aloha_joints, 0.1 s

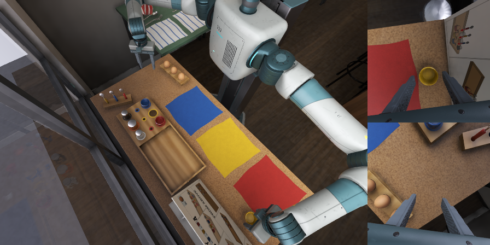R joints 77 62 -76 135 87 -96 19, 435 -292 108, 0 0 -100, 80 -60 0, 66. L joints 80 93 -89 98 -91 81 -76, 415 671 67, 0 0 -100, 99 14 0, 70. Torso joints 665. Base. Camera 629 463 892, -22 -37 -91, -86 52 -1
[1.391, 1.626, -1.546, 1.719, -1.585, 1.419, -1.333, 0.55, 1.341, 1.076, -1.329, 2.351, 1.515, -1.671, 0.335, 0.51, 0.665, 0.000, 0.000, 0.000]

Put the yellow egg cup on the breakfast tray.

[1.349, 1.616, -1.578, 1.710, -1.596, 1.344, -1.330, 0.55, 1.341, 1.077, -1.329, 2.351, 1.515, -1.671, 0.335, 0.51, 0.665, 0.000, 0.000, 0.000]
